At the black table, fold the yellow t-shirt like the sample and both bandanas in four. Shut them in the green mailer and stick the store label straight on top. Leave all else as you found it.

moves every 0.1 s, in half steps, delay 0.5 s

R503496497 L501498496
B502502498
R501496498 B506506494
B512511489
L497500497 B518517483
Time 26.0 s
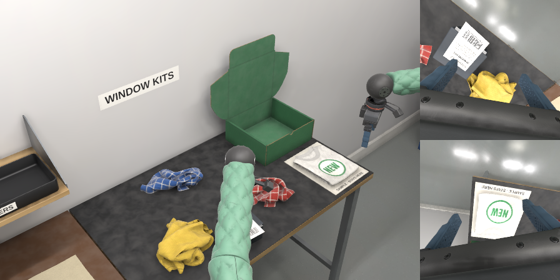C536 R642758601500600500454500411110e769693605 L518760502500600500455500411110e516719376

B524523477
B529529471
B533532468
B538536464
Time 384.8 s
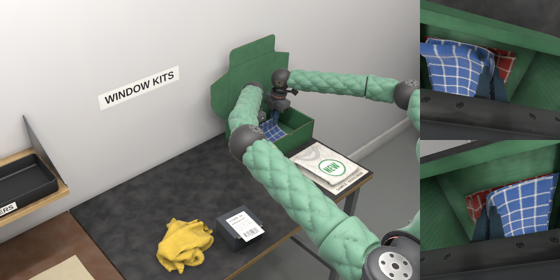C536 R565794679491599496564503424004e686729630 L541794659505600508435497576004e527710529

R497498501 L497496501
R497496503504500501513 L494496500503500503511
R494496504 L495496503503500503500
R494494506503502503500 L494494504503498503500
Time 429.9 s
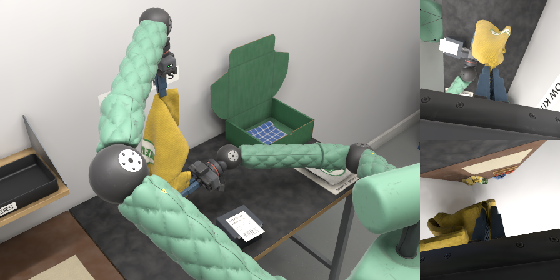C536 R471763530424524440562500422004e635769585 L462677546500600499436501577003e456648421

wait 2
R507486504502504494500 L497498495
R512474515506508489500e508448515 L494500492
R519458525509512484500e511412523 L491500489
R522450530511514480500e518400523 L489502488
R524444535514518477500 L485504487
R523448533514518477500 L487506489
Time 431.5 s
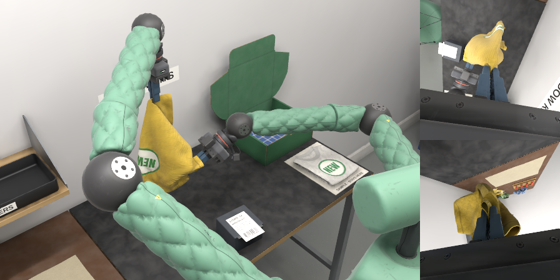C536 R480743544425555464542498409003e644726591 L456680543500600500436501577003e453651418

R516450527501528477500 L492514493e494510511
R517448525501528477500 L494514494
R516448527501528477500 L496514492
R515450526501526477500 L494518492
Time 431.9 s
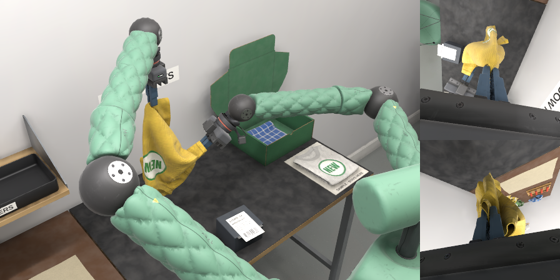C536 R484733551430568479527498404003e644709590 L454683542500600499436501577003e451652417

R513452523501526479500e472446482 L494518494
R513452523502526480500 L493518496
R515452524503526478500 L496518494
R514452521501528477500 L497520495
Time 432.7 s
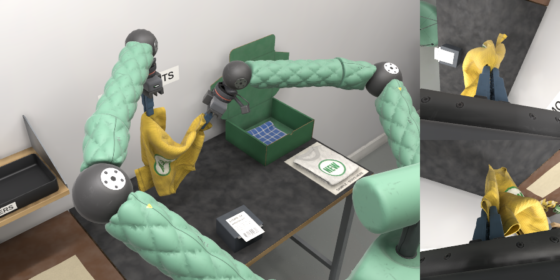C536 R490713562452588503488497401003e639684583 L451691540500600499436501577003e448655414

R513460519500528481500e460462474 L503520497502498501500
R510460516499530485500 L503522499503496499500
R511460516497532491500 L502522501506496496500
R512462515497532495500 L504524501506494494500
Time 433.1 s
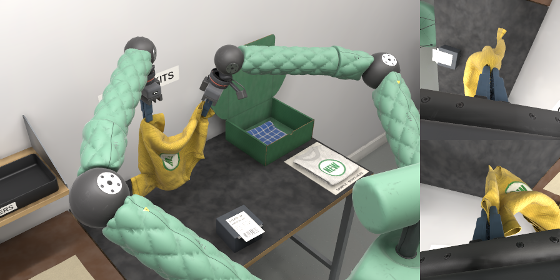C536 R492704567467594511469501405003e634674578 L450696540500600499436501577003e447656413

R512462515496534499500 L506526502509494492500
R512460515496534499500 L509526503509494492500e485524506
R512462515496534499500 L509526505509492492500e487522506
R511464512496532499500 L509526505506492494500
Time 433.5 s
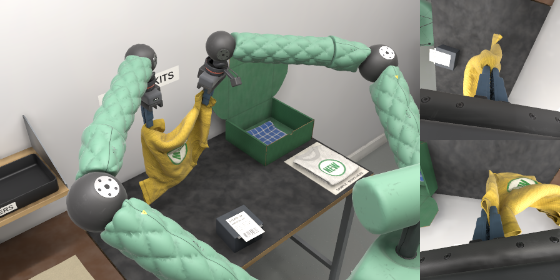C536 R494696571482597516447504415003e629666573 L450702540502600502434500575003e445659412

R506480506496520499500 L508516503506496496500
R503490503
R504496501500502500500
hold
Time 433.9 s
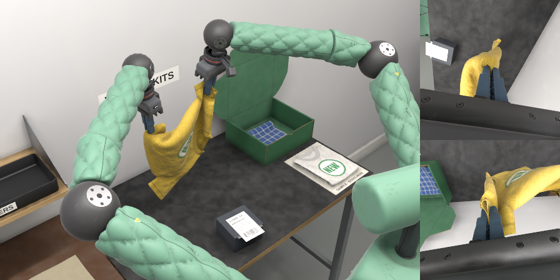C536 R496688574487598517428502431003e628661571 L452708541507599508430499571003e442663409

hold
hold
L504496499
R504498499
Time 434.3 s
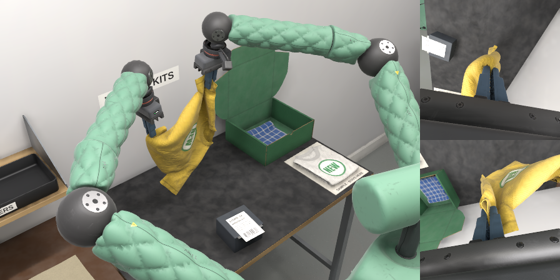C536 R496687575488598516424502435003e627660570 L452710541509599510429499571003e441664409

hold
hold
hold
hold
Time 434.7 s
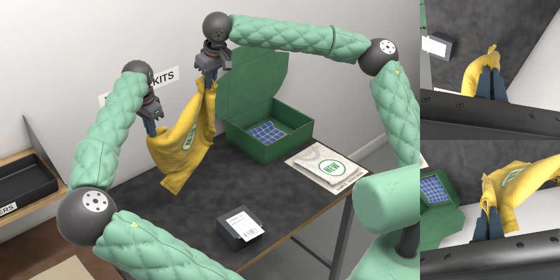C536 R497687575488598516424502435003e627660570 L452709541509599510429499571003e441664409

hold
hold
R507484504498514499500e484496492 L508510503503496499500
R510470509496528499500e479488487 L511524506506494496500
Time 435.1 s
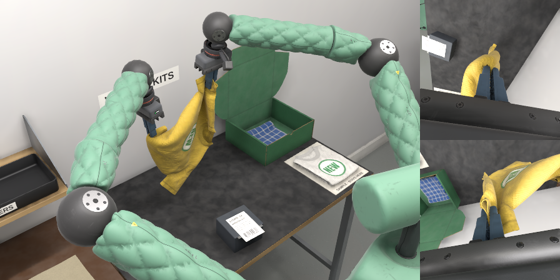C536 R497687575488598516424502435003e627660570 L452709541509599510429499571003e441664409

R510462509496534499500e477486486 L513532506507492492500
R508470509496534499500e474492489 L513528506507494492500
R508472509494534498500e472492489 L512528508509494492500
R508472509494534498500 L514530509508492494500
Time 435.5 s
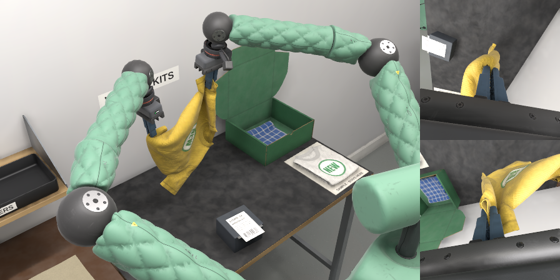C536 R497686576489598516422502437003e627659569 L452710541509599510429499570003e441665408

R506472508496534499500 L514528509509492492500
R505476504498534499500 L514528509509494492500
R505478504500534500500 L516530509511494491500e487530506
R504478506500534500500 L519530513514494490500e488530504
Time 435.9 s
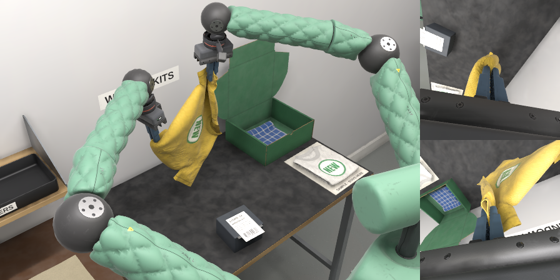C536 R498680578494599515409501458003e625655566 L455717543514598516426499567003e438669407

R504476506500536500500 L522532516514494490500
R505478504500536500500e473490485 L524532516514494490500
R503482503502534501500 L520528515514494490500
R503484503502534501500 L519524513516494490508
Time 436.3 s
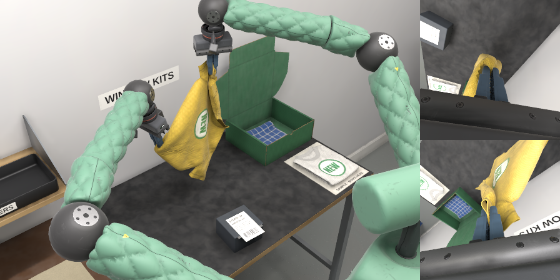C536 R499676579498599514402501481003e623652564 L457724545518596523422500563003e435673406

R504488501500532500500 L514518509514494490500
R506492502500528500500 L509510505511496491514
R506492502499518502500 L506506502508498494500
L504504501503498499530
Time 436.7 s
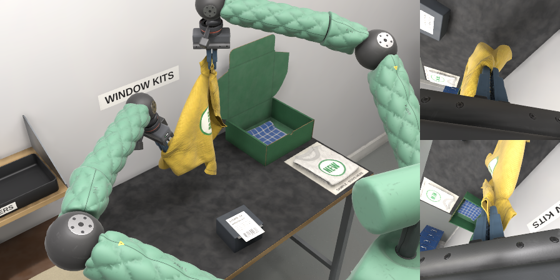C536 R499672580502599514400501506003e621648560 L461731549524591533420500560003e433679404

L503498499
R504496499 L503496499500500500540
L501498496503500499500
L501500496505498497503
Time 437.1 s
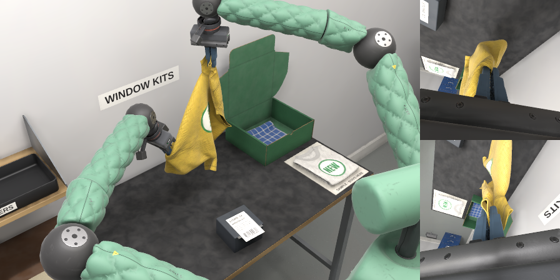C536 R499670581504599513403501526003e620647559 L463734550529586542418500557003e430684401

L501500496515496494500e491522489
L504500495523492489500
L507502492528490486500
L512504489530490485505
